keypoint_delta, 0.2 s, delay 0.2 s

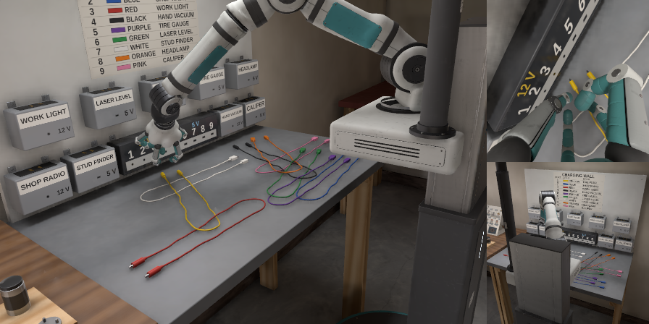R -276 424 1222, -24 79 57, 30 62 -72, 33, tips 0 0 147, 26 -8 108, 22 30 147, -21 29 146, -26 -9 108. Base. Camera 526, -2 36 93, 100 5 0

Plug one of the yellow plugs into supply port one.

R498549501496500498494496507i500500500m500500500r500499500l500500500 B500500500
